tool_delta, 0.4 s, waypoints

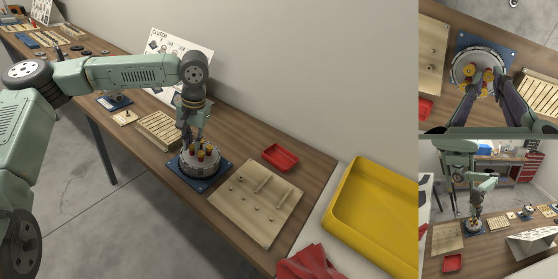R -17 443 476, 1 100 1, -92 0 38, 20. Base. Camera 547, 5 66 75, 100 -8 0

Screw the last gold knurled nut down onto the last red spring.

R502501501499501489515 B500500500
